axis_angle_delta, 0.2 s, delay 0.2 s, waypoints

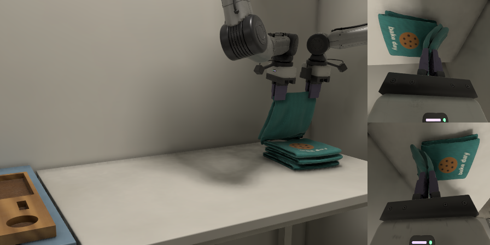R 134 -218 225, 12 -1 -99, -99 7 -12, 7. L 144 -81 223, 12 -1 -99, 99 -7 12, 7. Base. Camera -984 816 385, 89 -43 -18, -43 -90 0

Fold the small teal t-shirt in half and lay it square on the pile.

right position: -3.9 0.3 -3.2; rotation: -0.06 -1.00 0.03 4.9; gripper: 0.5
left position: -3.9 0.3 -3.2; rotation: -0.04 -1.00 -0.02 5.0; gripper: 0.4
base: 0.0 0.0 0.0
